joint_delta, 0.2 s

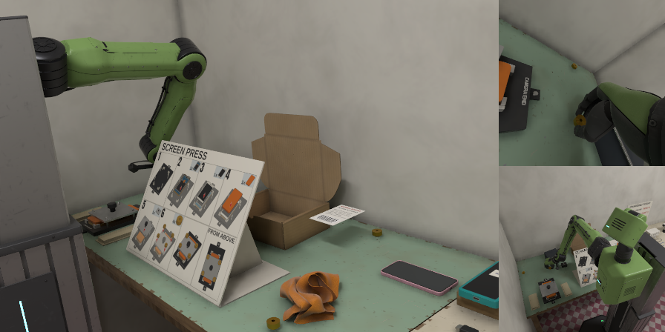R joints -58 90 108 -49 108, 317 -541 44, -7 -24 -97, 84 -53 8, 16, tips 14 32 124, 24 63 125, 6 63 124, -10 42 56. Torso joints 707. Base. Camera -1121 67 528, 82 -50 -26, -54 -83 -10

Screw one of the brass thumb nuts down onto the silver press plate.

R512494532425461485t503519494i498489496m500491497r500500500 B500500500
